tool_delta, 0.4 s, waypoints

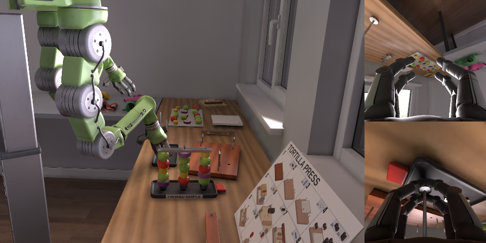R -66 553 1277, 31 94 17, -48 0 88, 0, tips 20 -6 145, 18 7 145, -18 4 143, -18 -5 143. L -285 340 1656, 42 79 45, -73 -1 69, 44, tips 18 30 146, 18 -30 147, -18 -30 147, -18 30 147. Base. Camera 585, 1 29 96, 100 -2 0

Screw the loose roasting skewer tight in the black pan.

R501500502502501506500t498527482i500460469m500464473r500537473 L500500500500500500499t500500500i500500500m500500500r500500500 B500500500
